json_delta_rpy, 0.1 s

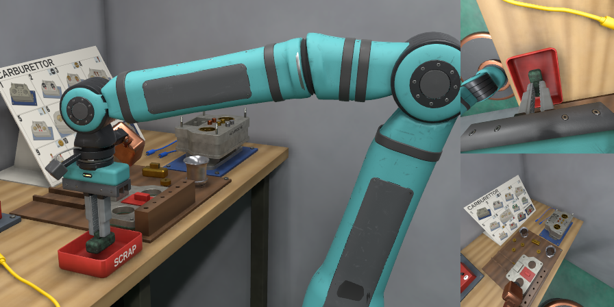R 320 250 54, 0 0 -100, 84 54 0, 11. Camera -736 672 539, 80 -53 -30, -55 -83 0

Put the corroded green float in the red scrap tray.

{"arm": {"position": {"x": 0.0, "y": 0.0, "z": -2.4}, "grip": 0.08}}
